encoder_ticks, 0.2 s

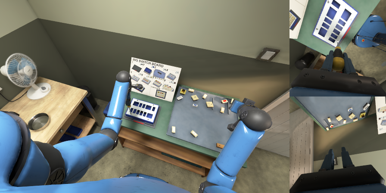R joints 18 5 133 0 -87 0, 542 -359 409, 75 -23 -62, 29 96 0, 26. L joints 1 22 90 0 -112 102, 558 227 227, 0 0 -100, -97 -24 0, 30. Torso joints 827. Base. Camera 103 16 945, 58 13 -80, 21 -98 0
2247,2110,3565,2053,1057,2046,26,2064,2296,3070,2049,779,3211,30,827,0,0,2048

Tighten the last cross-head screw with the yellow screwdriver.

2247,2110,3565,2053,1057,2046,26,2064,2293,3067,2049,785,3331,0,827,0,0,2048
